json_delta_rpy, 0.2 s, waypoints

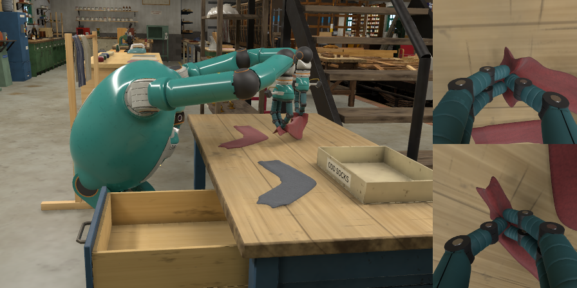R 542 -28 906, 0 1 -100, -68 73 0, 0, tips 0 -6 146, 12 6 147, -12 6 147. L 627 246 905, 1 0 -100, 17 -98 0, 0, tips 0 8 145, 12 -2 146, -12 -4 146. Base. Camera 484 -1645 1240, -11 96 -25, 99 12 2

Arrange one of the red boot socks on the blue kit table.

{"right": {"position": {"x": -26.3, "y": 2.8, "z": -2.0}, "rotation": {"roll": 0.0, "pitch": 0.0, "yaw": 3.5}, "thumb": {"thumb_x": 0.0, "thumb_y": 27.6, "thumb_z": -17.5}, "index": {"index_x": 0.0, "index_y": -21.6, "index_z": -11.6}, "middle": {"middle_x": 0.0, "middle_y": -21.2, "middle_z": -11.0}}, "left": {"position": {"x": -53.9, "y": 6.1, "z": -3.0}, "rotation": {"roll": -0.2, "pitch": 0.5, "yaw": 3.5}, "thumb": {"thumb_x": 0.0, "thumb_y": -26.8, "thumb_z": -16.1}, "index": {"index_x": 0.0, "index_y": 19.7, "index_z": -12.0}, "middle": {"middle_x": 0.0, "middle_y": 19.4, "middle_z": -11.1}}, "base": {"forward": -0.9, "left": -0.2, "turn_left": 0.0}}
